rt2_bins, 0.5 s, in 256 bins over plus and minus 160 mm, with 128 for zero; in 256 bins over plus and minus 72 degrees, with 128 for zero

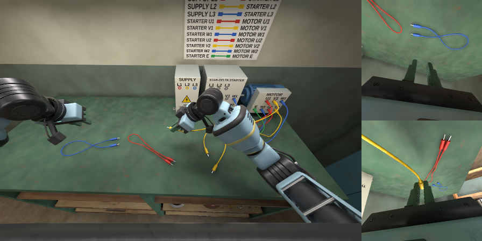R 519 29 951, 15 59 -80, -96 27 1, 11. L 499 378 1008, 49 10 -87, -21 98 -1, 25. Base. Head 0 46. Camera 179 0 1348, 70 0 -72, 0 -100 0

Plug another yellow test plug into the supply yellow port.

0 132 188 142 132 127 120 254 128 128 128 128 128 128 196 128 128 128 128 128
